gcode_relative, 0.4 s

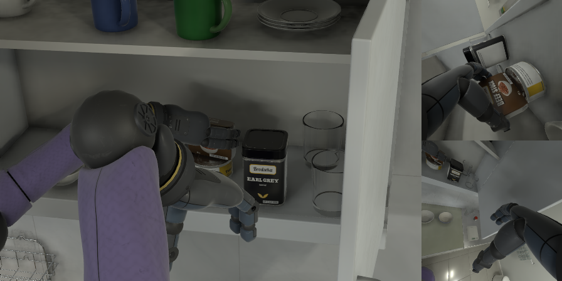R 351 11 1775, 0 0 -100, 100 0 0, 83, tips 17 -11 104, 26 92 107, 7 92 107. L 677 469 1601, 81 42 -42, -46 89 0, 83, tips 16 10 104, 26 -94 105, 7 -94 105. Camera 24 -482 2232, 50 72 -49, 81 -59 -4

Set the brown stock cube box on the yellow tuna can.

T2 G91 G1 X0.4 Y0.1 Z0.4
T2 M100 (thumb) 0.1 8.5 -2.7
T2 M100 (index) 0.0 -9.7 -3.4
T2 M100 (middle) 0.0 -5.7 -2.4
